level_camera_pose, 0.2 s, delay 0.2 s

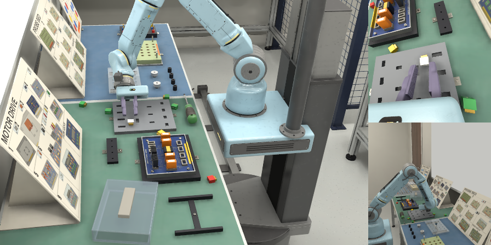R -162 811 1305, 13 57 -81, -99 0 -16, 25. Base. Camera 852, 2 54 84, 100 -4 0
R460703576513557419401500484025 B500500500

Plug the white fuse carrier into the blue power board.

R461706573514557419401500483025
